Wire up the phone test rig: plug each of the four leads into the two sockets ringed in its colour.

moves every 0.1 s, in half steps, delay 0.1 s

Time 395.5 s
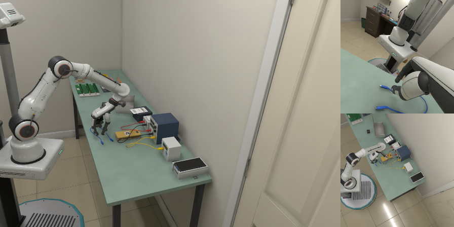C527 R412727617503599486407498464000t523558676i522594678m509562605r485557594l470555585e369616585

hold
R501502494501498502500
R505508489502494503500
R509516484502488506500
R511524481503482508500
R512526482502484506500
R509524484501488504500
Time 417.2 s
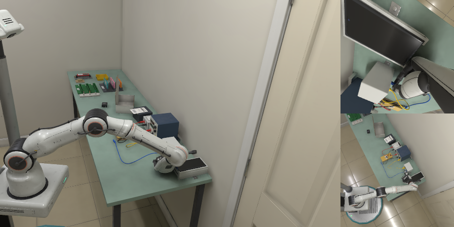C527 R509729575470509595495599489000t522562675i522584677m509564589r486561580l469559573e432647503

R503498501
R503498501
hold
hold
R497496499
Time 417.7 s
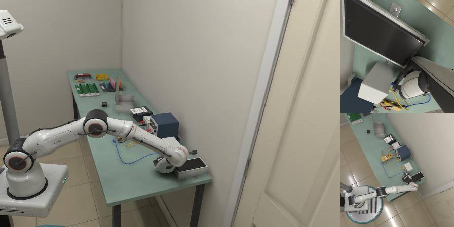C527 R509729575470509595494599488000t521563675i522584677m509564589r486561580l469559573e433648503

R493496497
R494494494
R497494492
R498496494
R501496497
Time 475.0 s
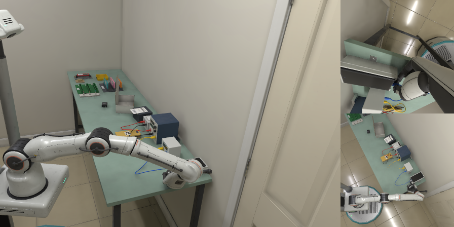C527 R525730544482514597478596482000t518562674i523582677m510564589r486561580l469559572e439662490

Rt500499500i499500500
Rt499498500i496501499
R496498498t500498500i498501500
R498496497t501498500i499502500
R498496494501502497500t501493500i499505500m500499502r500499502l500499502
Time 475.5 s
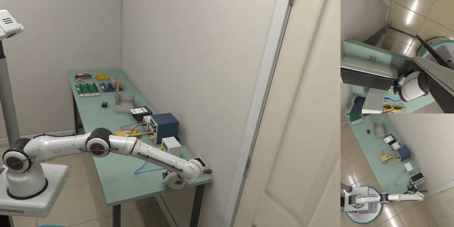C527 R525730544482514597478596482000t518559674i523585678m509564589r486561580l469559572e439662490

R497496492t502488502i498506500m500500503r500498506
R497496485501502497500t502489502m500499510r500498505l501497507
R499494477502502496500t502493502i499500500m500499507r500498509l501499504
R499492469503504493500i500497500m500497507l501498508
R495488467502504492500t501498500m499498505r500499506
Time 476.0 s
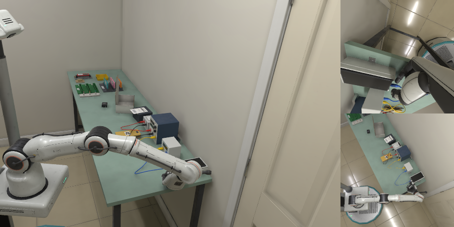C527 R525729540484513598480597484009t520547676i521591678m510562597r486558586l469557578e438659488

R489478469498502489500t501499500m499499505l501499505
R486470468492502488500r500500503
R478454471484502484500m500501502
R473448475482502483500m500501502
R480462485486502490500m500501502
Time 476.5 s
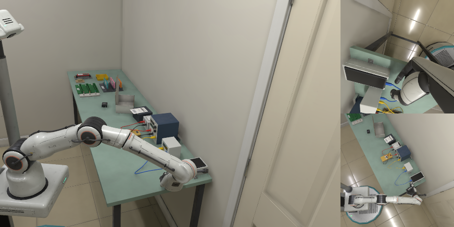C527 R523724532488519597490597480008t521545676i522589678m509560603r486557594l470556584e431644485

R492488496493500497500i501500500m499501502
hold
hold
R494494499496498498500t500496500i499503500
R491490497491496497500t500491500i499508500
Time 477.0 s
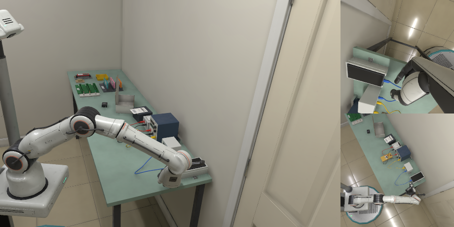C527 R520719530490526596495596474009t521545676i523589678m508561605r486557594l470556584e426636486

R487480495484492494500t500486500i499514500
R480476492477488491500t500483500i500517500
R477470491472486487500t500483500i500517500
R474470491469486487500
R473470492468488485500
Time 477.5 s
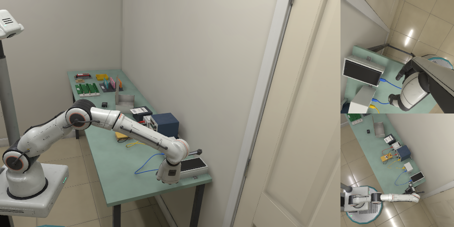C527 R516716528485542589504591458037t521526676i522608678m508562606r486557594l470556584e421629489

R472474495468488485500
R472472497467490486500i499501500m501500500
R472474497467492486500
R470476499467492486500
R469478501465494487500
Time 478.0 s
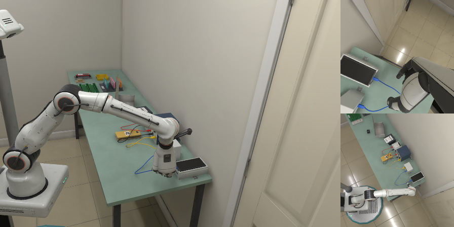C527 R509710526485569571520573434046t521520676i521613678m509562606r486557594l470556584e407616495

R471480503465496487500
R470482506467496486500
R470482506467498486500
R470482506465498487500
R472486505468498488500
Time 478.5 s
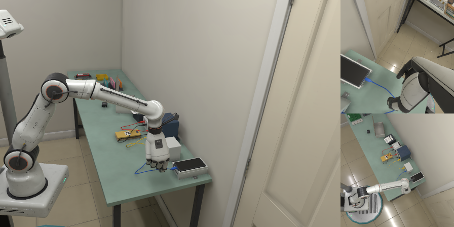C527 R502706525493589546531546416046t521520676i521613678m509562606r486557594l470556584e394608501

R476490504473498489500
R479490502478498493500
R484492501482500495500
R488494501488500496500
hold
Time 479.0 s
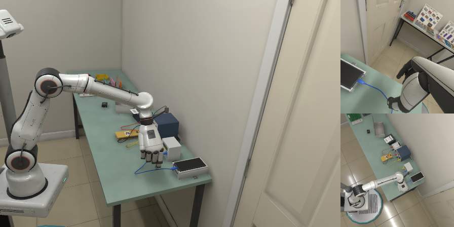C527 R497703525502597523535521409046t521520676i521613678m509562606r486557594l470556584e387605505

R494498499497500499500
hold
hold
R499498498
hold
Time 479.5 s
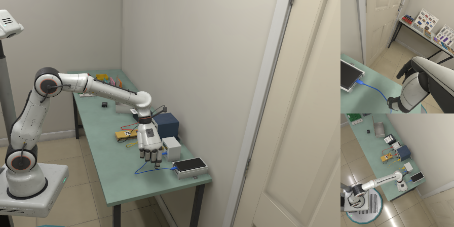C527 R496703525503598520535518408046t521520676i521613678m509562606r486557594l470556584e386605505

hold
hold
hold
hold
hold
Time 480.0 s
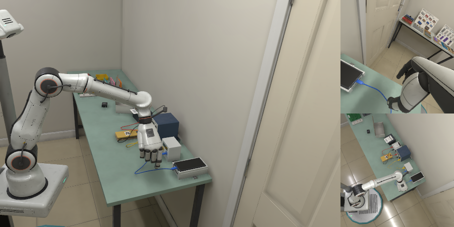C527 R496703525503598520535518408046t521520676i521613678m509562606r486557594l470556584e386605505

hold
hold
hold
hold
hold
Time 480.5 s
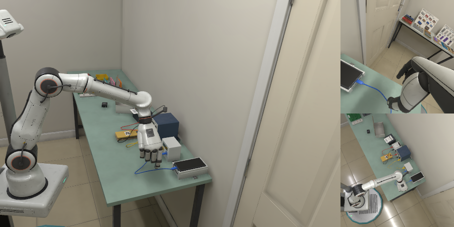C527 R496703525503598520535518408046t521520676i521613678m509562606r486557594l470556584e386605505

done
